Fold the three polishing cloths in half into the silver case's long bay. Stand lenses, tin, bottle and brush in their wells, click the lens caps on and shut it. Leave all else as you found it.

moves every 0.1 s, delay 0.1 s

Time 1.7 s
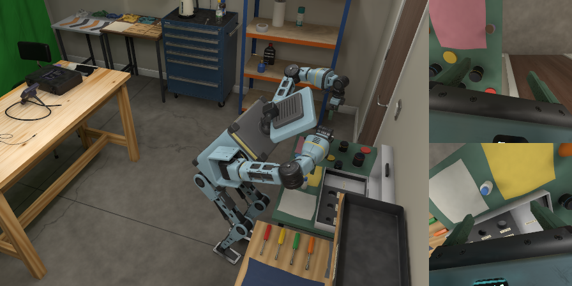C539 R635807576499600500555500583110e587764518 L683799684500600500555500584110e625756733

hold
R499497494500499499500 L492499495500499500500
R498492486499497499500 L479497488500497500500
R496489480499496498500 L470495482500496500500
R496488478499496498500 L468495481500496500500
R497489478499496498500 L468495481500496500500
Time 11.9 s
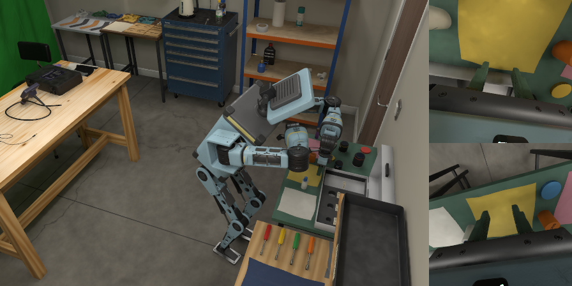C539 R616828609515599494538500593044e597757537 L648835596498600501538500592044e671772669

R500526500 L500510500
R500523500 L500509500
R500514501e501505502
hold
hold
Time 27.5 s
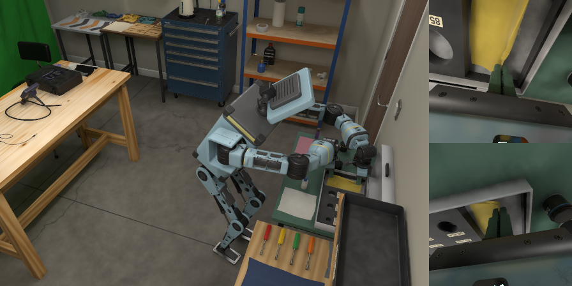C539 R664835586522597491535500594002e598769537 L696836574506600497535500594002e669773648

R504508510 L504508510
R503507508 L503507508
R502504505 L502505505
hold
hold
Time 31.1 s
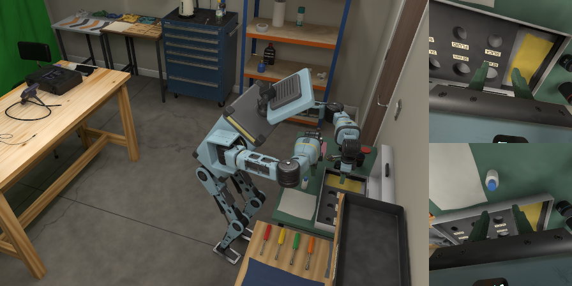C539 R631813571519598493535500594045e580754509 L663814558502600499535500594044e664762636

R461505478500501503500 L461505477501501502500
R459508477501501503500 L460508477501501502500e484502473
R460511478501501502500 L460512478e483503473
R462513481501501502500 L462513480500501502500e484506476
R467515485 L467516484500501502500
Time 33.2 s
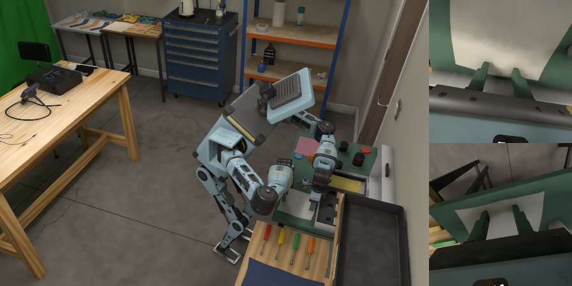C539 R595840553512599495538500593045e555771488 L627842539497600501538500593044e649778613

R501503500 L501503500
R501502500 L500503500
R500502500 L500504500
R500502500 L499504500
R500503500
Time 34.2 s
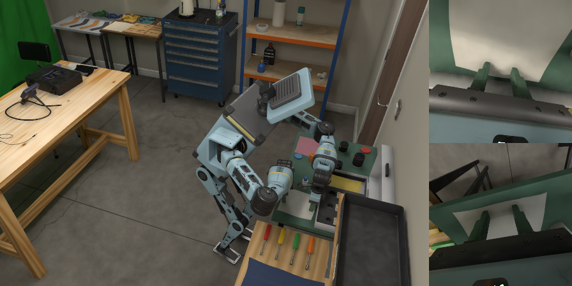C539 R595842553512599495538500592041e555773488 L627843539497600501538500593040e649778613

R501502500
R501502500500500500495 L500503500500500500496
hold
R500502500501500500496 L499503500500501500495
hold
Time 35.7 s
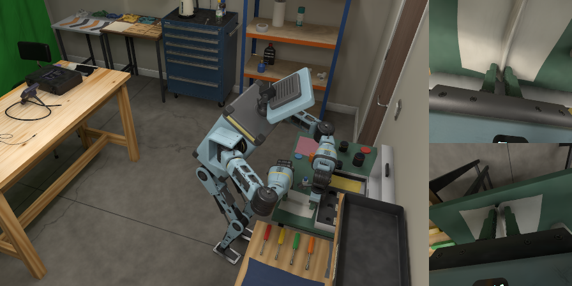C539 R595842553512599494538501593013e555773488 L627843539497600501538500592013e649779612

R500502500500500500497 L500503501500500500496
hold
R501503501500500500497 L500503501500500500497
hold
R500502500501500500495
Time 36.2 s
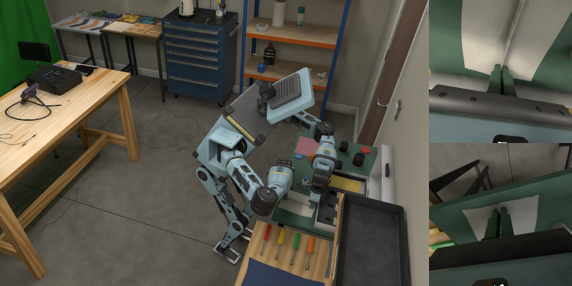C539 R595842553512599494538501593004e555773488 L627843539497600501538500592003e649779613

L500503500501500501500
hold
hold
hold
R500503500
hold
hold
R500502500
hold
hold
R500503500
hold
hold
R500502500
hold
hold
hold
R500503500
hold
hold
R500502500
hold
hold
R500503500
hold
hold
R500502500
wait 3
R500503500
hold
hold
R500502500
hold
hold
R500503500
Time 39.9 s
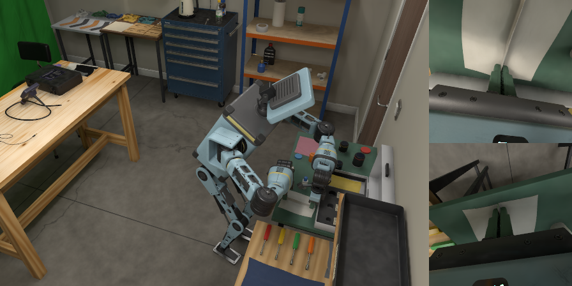C539 R595842553512599495538500593003e555773488 L627843539497600501538500592003e649779612

hold
hold
R500502500
hold
hold
R500503500
hold
hold
R500502500
hold
hold
R500503500
hold
hold
R500502500
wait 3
R500495500 L500496501
R500488500 L500489501
R500481500 L500481500
R500478500 L499478500
R500476500 L500476500
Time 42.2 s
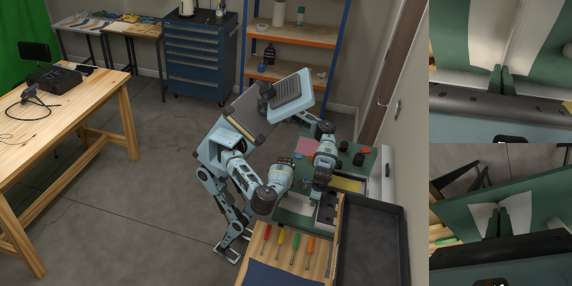C539 R595835553512599495538500593003e554769488 L627836540497600501538500592003e650775613

R501475499499501500500 L500475500
R501475499499501499500 L500474500
R501475500 L501474500500500499500
R503475499500499499500e498481502 L504475500
R506475499499499499500 L506475499499499499500e501483501
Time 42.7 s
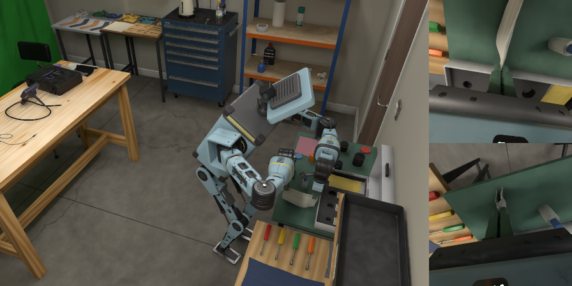C539 R596823552513599494539500592003e553763488 L628824539498600501538500592003e650770613

R508476498 L508477499499499499500
R509478498499499499500 L508478499
R508482498 L508482499500500499500
R507485498500500499500 L508485499
R505491499500500499500 L504490499500499499500
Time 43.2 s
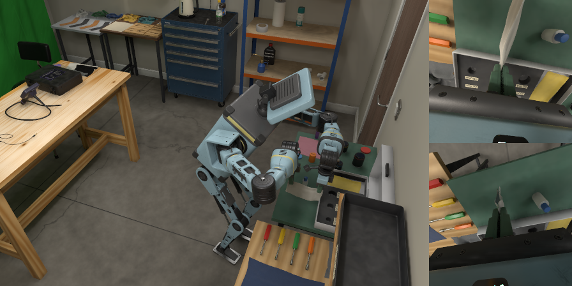C539 R600811552515599493537500593003e553755489 L632812539499600500537500593003e650763614

L501497500
hold
hold
hold
L500500500
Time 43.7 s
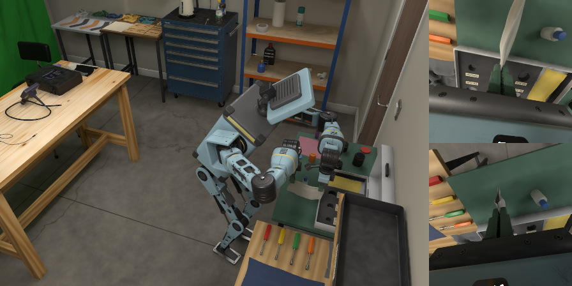C539 R601810551516598493537500593003e553754489 L632811539500600500537500593003e650761614

hold
hold
R510499498 L510499499
R520499497500500499500 L521499498499500499500
R528499497 L528499497
R531499498499499499500 L530499498
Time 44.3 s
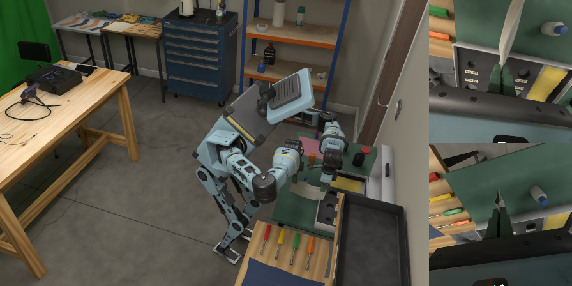C539 R605809551516598493537500593003e555754490 L636810538501600500537500593003e651761614

R533499499 L533499499500499499500
R534499500500499498500 L535500501499499498500e504497505
R535499502 L536500502e504498506
R536500504499500498500 L536499503e503499505
R538500505499500498500 L538500505500499498500e502499503
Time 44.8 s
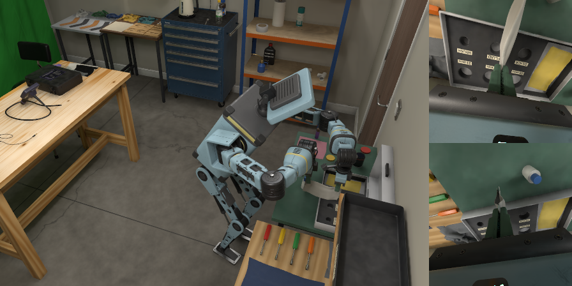C539 R623809550518598493536500593003e564755495 L654810538502600499536500593003e652761616

R540501507499500498500 L540502507
R540502509 L540503509499500498500
R538505511500500498500 L539505511
R535504513 L535503513499500498500
R529505515499499498500 L529505514
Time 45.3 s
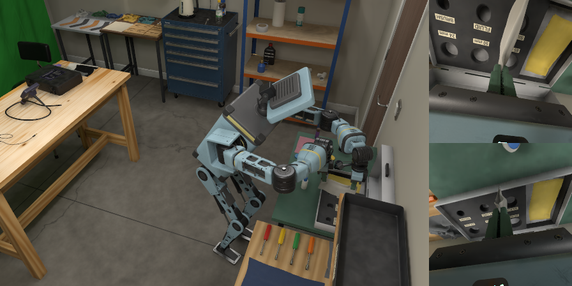C539 R643810555520598492536500593003e577756506 L675811543505600498536500593003e654762618

R522509517e518503520 L522509516
R517512517e515503518 L517512517500500499500e512506517
R513515516500500499500 L513515516e511504517
R511515515 L511515514
R507519516 L508520516
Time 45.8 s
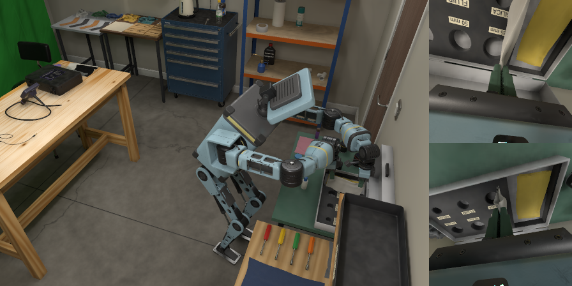C539 R655815563523597491535500594003e586758516 L687816551507600497536500593003e659764626

R508514517 L508515517
R507514518 L507513518
R506514518 L506514517
R506514517 L506514517
R506514517 L507514517
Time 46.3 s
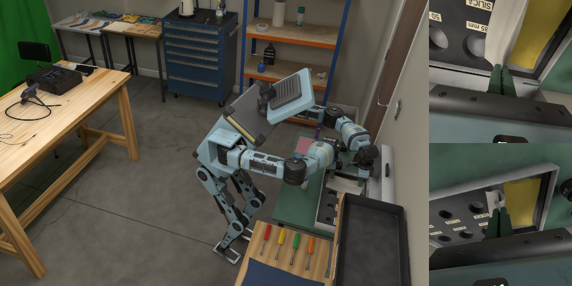C539 R659823572523597491535500594003e592764524 L691825560507600498535500593003e664769635

R507513517 L507513517
R506513517e507506515 L507513516
R506512516e507504516 L506512515
R506511515 L506512515
R505511514 L506511515
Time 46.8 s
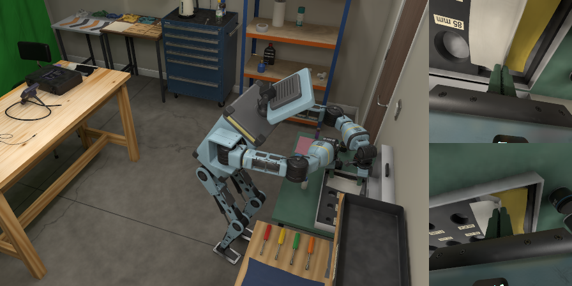C539 R662831581523597491535500594003e596768532 L694832569507600498536500593003e668773644

R505511513 L505511513
R505509512 L505509511e502501512
R504508511 L504508510
R503507508 L503506508
R502506506 L502506506
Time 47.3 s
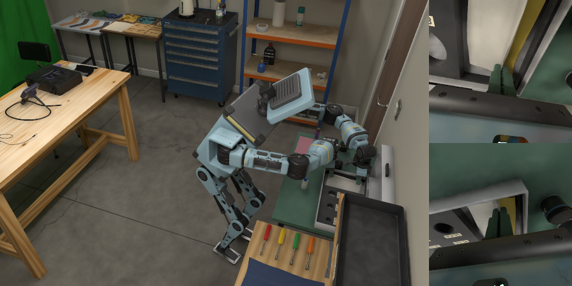C539 R665836588523597491535500594003e599772540 L697837576507600498536500593003e669775651

hold
hold
hold
R500499500500500500520 L500499500500500500519
R500499500
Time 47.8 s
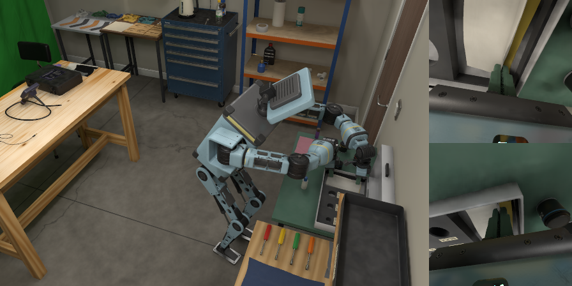C539 R666837589523597491535500594004e599772541 L697838577507600498536500593003e669775651

hold
R500499500 L500499500
R500495501 L501495501
R500490502 L501490502
R500483502 L501483502
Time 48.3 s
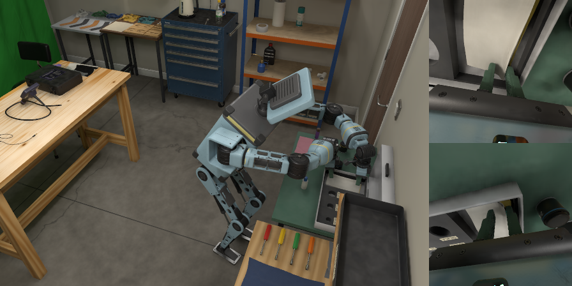C539 R666836589523597491535500594023e599772541 L697837578507600498536500593022e669775652

R500478502501500500510 L500477501500500500510
R498472500 L497472500
R494469500500500500517e499480497 L493470500500500500515
R487470500e496477493 L487469500e501483504
R480473501e494481488 L480472502e501483506
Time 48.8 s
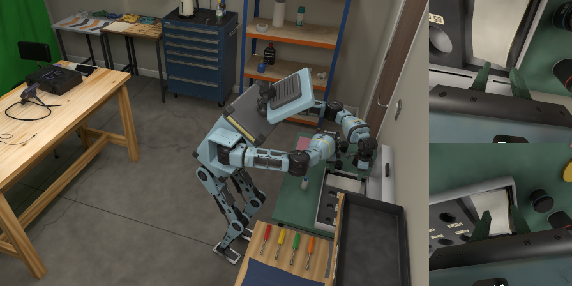C539 R665824590523597492535500594045e599765540 L696825578507600498536500593045e670769653

R472479503 L473479504e501487510
R470486504 L471486505
R480493504 L480493504
hold
hold
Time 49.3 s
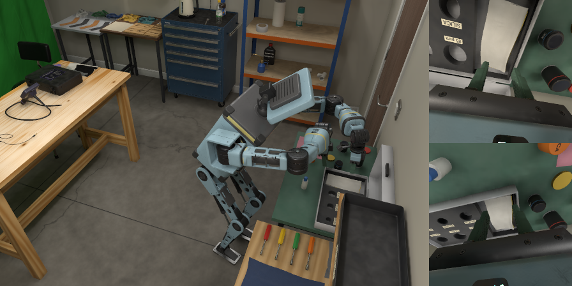C539 R652814592523597492535500594045e596758534 L684815580507600497535500594045e670763657

hold
hold
R499500500
B500501500
L500500500 B499504500
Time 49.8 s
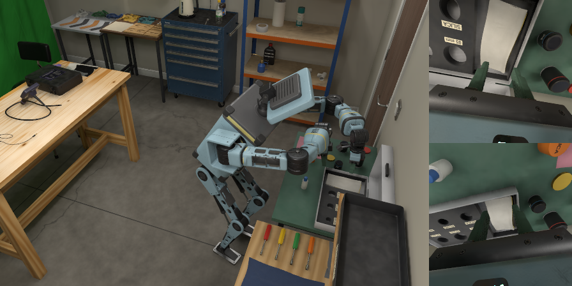C539 R652814592523597492535500594045e596758534 L684815580507600498535500594045e670764658

B498509500
B497515500
B496519500
B495523500
B494527501
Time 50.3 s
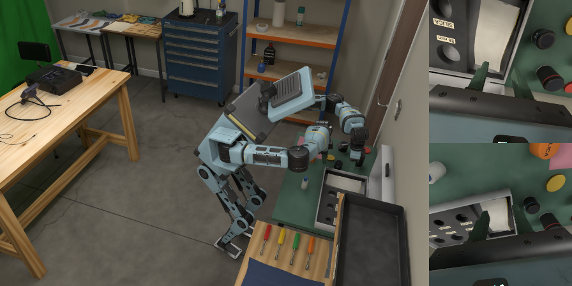C539 R655814598523597492535500594045e599758541 L687815586506600498535500594045e673763665

B493531501
B492533500
B492535500
B492537500
B492538501
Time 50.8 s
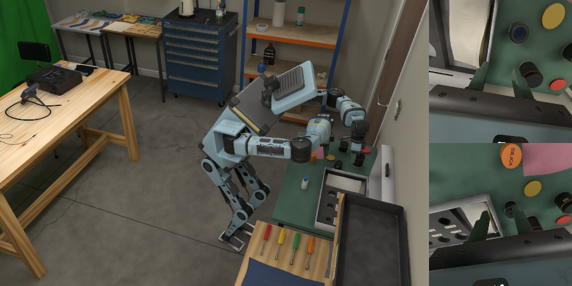C539 R660814613523597492535500594045e604758555 L692815601507600498535500594045e678763679

B492538501
B492537501
B492536500
B492534500
B493532500
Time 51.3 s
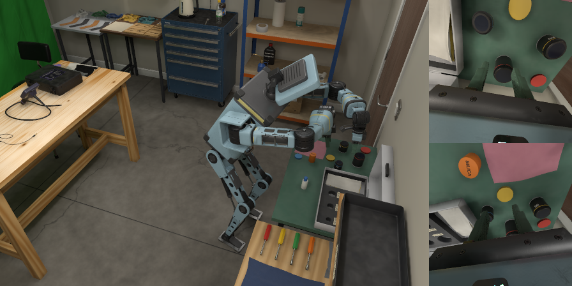C539 R668814633523597492535500594045e611758574 L700815621506600498535500594045e686763699

B494529500
B495526500
B495522501
B496518501
B497513500
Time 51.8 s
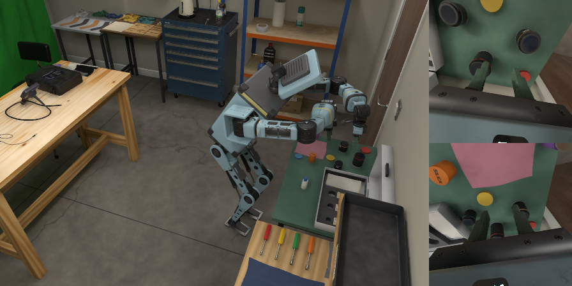C539 R673814647523597492535500594045e617758589 L705815636506600498535500594045e691763713

B498508500
hold
hold
hold
R489500504500500501500 L489500504
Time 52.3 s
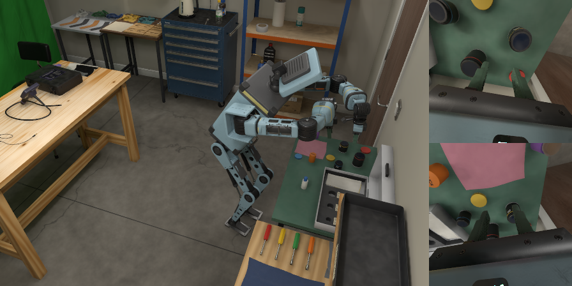C539 R675814651523597492535500594045e618758592 L707815639506600498535500594045e692764717

R478501508 L478501508500501501500
R471501511501501502500 L472501510501501502500
R469501511 L470501510501500503500
R468502511501501503500 L468502510501500503500
R467503512501501503500e498498499 L467503511501501502500e501500509
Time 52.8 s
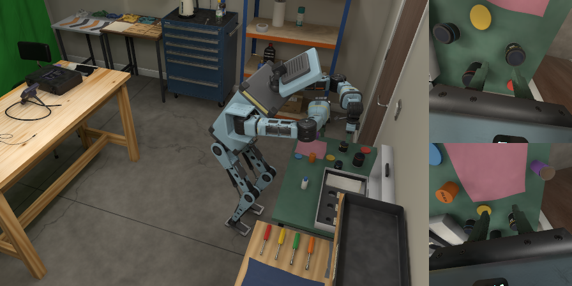C539 R663814655521598492536500593045e618758591 L696815643504600498536500593045e693764721

R467504513501501503500e500497500 L467503511501501502500e500498505
R467506512501501503500 L468505510501501503500e500499504
R467512512501501503500 L468512510501501503500e501506505
R468519512501501503500 L469520510501501503500e501510504
R474525511501501503500 L474526509501501503500
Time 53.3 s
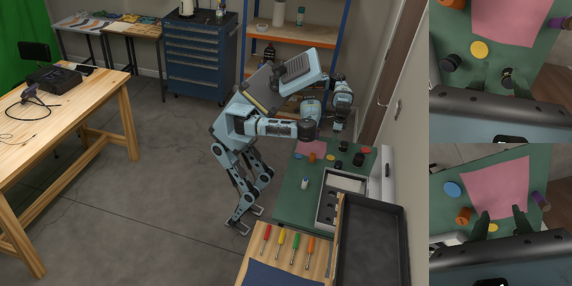C539 R646817661516599494537500593045e618758591 L678818648500600500537500593045e693765724

R481528508501501502500 L481528506501501502500
R488531504 L489531504501501501500
R495529501 L496529501
R499527501 L499528500
R500524501 L500524500
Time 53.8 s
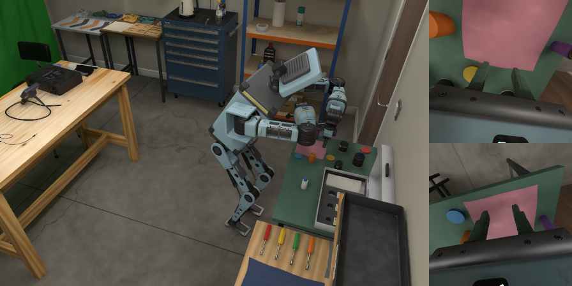C539 R637832665513599494539500592045e619766593 L669833651497600501539500592045e693773724

R500515500 L500515500
hold
R500500500
hold
R500500500
hold
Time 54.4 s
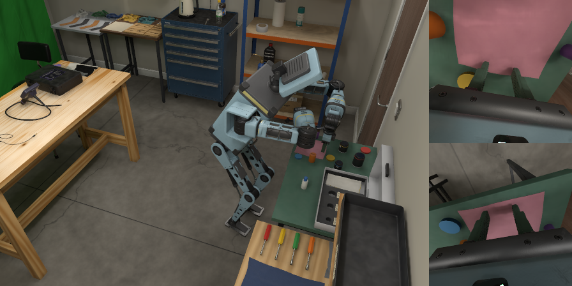C539 R637839665513599495539500592045e620770593 L669840651497600501539500592045e693777724

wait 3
L501500501
R500502500 L501502502
R500503500 L500503501
R501503500 L500504500
R501502500 L500503500
R500502500 L500503500
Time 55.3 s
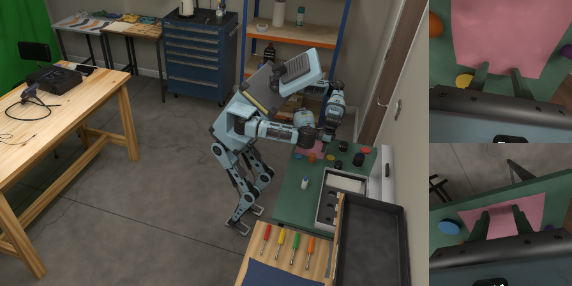C539 R637840665513599494539500592045e620771593 L669841652497600501539500592045e693777724

R500503500 L500503500
R500503500 L500504500
R500503500 L500503500
R500502500 L500503500
R500502500 L500503500
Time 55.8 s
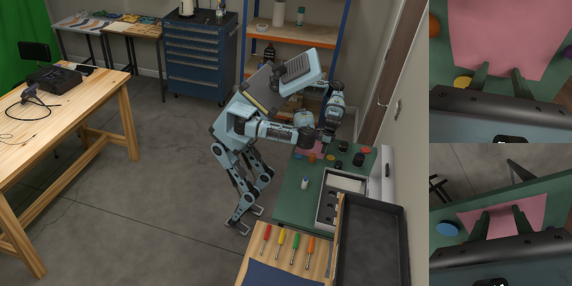C539 R637841665513599494539500592045e620772594 L669843652497600501539500592045e693778724

R501503500 L500504500
R501503499
R501503499
L500503500
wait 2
R501503499501500500495 L500503500500500501495
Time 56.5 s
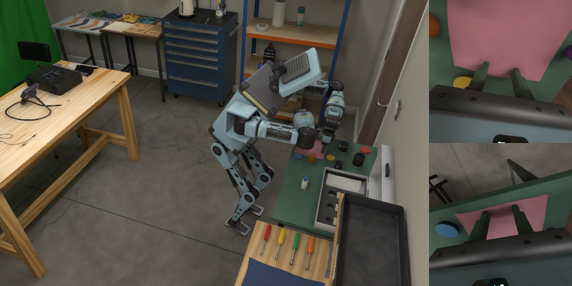C539 R637842665513599494539500592045e620772594 L669843652497600501539500592045e693778724

hold
hold
R501502501
R501502501500500499496 L500503500500500500495
hold
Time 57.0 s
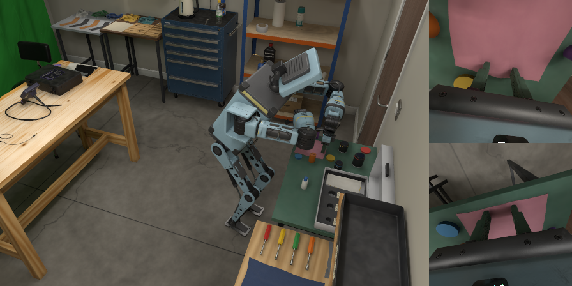C539 R637842665513599495539500592037e620772593 L669843652497600501539500592036e693778724

hold
hold
R501503500501500500495 L500502501500500501496
hold
R501502500 L500503500
hold
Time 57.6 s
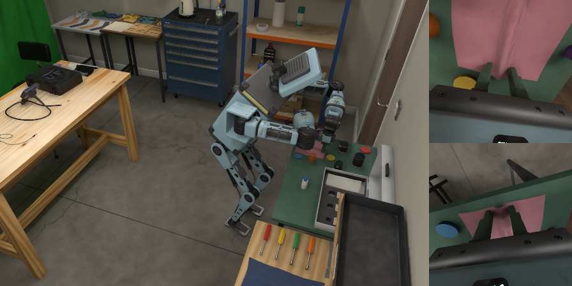C539 R637842665513599495539500592032e620772593 L669843652497600501539500592032e693778725

R501502501500500500496 L500503500501500500495
hold
hold
R501503500 L500503501
R501503500501500500495 L500503501500500500496
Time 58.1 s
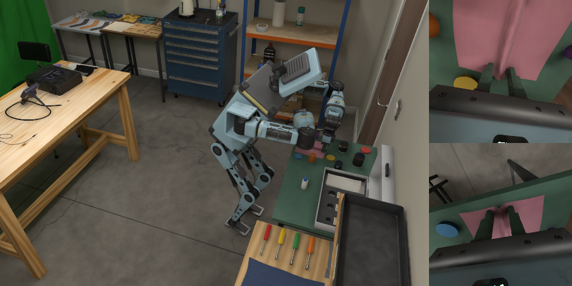C539 R637842665513599494539501592029e620772594 L669843652497600502539500592028e693778724

R501502500
R501502501
hold
R501502501500500499496 L500503501500500501496
hold
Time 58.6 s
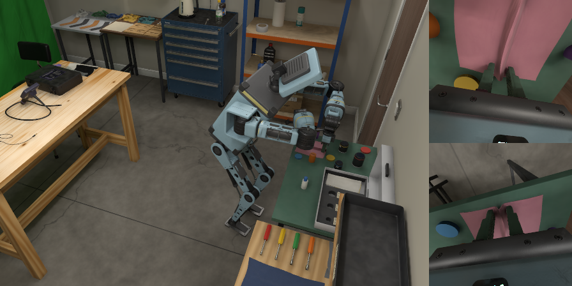C539 R637842665512599495539500592021e620772593 L669843652498600501539500592021e693778724

hold
R501503500
R501503500501500500495 L500503501501500500495
hold
R501502501
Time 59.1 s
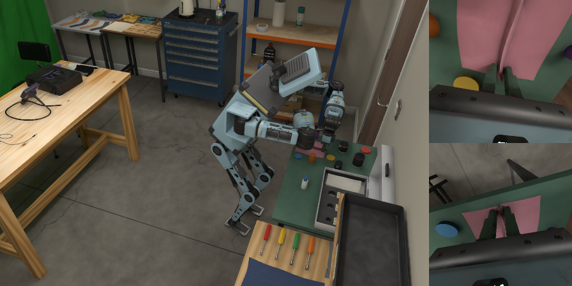C539 R637842665513599495539500592017e620772593 L669843652497600501539500592016e693778724

hold
R501502501500500500496 L500504501500500501496
hold
L500503501
R501503500
R501503500500500500496 L500503501500500500496
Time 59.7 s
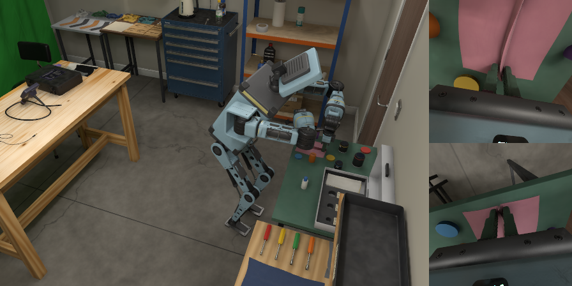C539 R637842665513599494539500592013e620772593 L669843652497600501539500592013e693778725

hold
R501502501
hold
R500502500501500499497 L500503500501500501497
hold
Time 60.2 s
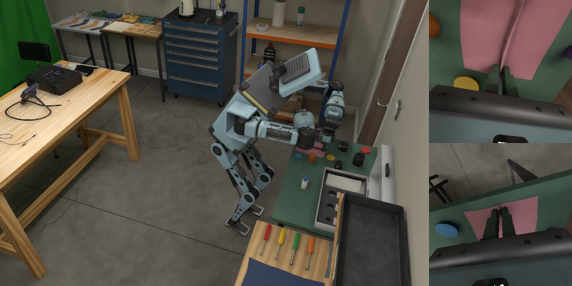C539 R637842665513599494539500592003e620772594 L669843652497600501539500592003e693779725

R500503500500500500505 L500503500500500500505
L500503500500500500500
R500503500500500500495 L500503501500500500495
hold
hold
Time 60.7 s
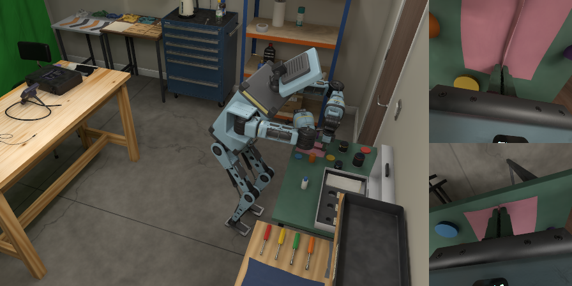C539 R637842665513599495539500592003e620772593 L669843652497600501539500592002e693779724

R500502500
hold
hold
R500503500
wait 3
R500496500 L500497500501500501500
R501489500500500501500 L500489500
R501482500 L500482500
R500480500 L499479500
R500478500 L499478500
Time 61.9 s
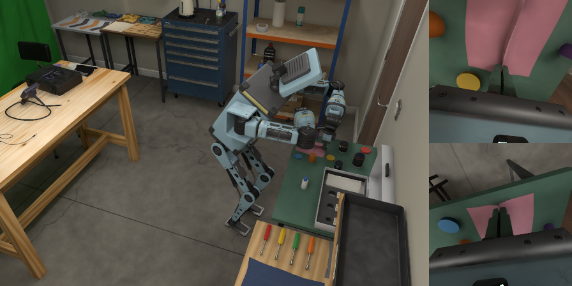C539 R637838665513599495539500592002e620771593 L669839652497600501539500592002e693777724

R500476500 L500476500
R500476500 L500476500
R502476499499500500500 L501475499
R503475498e498482498 L502475498500499500500
R505475497499499499500 L504476497500499499500e500484499
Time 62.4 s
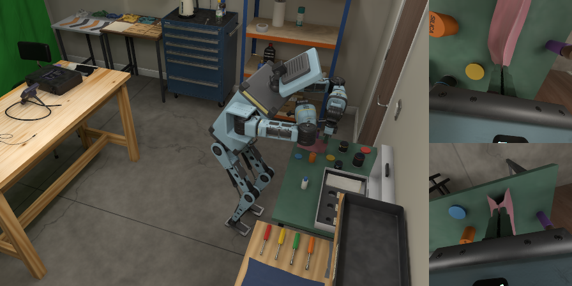C539 R637825665513599495539500592002e619764592 L669826652497600502539500592002e693771725

R506477495 L506477496
R507478494500500499500 L508477495500499499500
R508479494500500499500 L509479495
R509480494499499499500 L508481495499500499500
R508483495499499499500 L508483495499500499500
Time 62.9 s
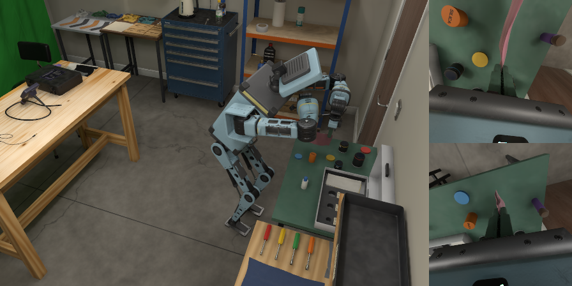C539 R641813662514599494538500593002e617756591 L673813649498600501537499593002e693764723

R507486495 L507486496
R504492496 L504492497
hold
hold
hold
